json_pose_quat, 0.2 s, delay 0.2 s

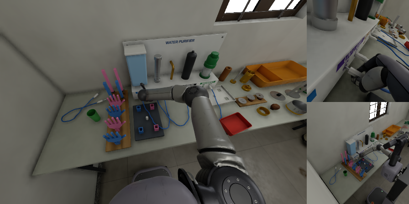R 606 -131 26, 47 0 -88, 0 -100 0, 0, tips 10 37 101, 15 41 103, 5 38 53, -8 37 47. Base. Head -11 53. Camera 123 -16 624, 59 -11 -80, -19 -98 0
{"arm": {"position": [0.606, -0.131, 0.026], "rotation": [0.001, -0.971, 0.002, -0.240], "gripper": 0.000, "thumb": [0.010, 0.037, 0.101], "index": [0.015, 0.041, 0.103], "middle": [0.005, 0.038, 0.053], "ring": [-0.008, 0.037, 0.047]}, "base": [0.000, 0.000, 0.000], "head": [-0.193, 0.924]}

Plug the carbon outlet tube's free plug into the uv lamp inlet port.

{"arm": {"position": [0.621, -0.131, 0.030], "rotation": [0.001, -0.970, 0.000, -0.245], "thumb": [0.021, 0.074, 0.071], "index": [0.025, 0.003, 0.067], "ring": [-0.008, 0.036, 0.047]}}
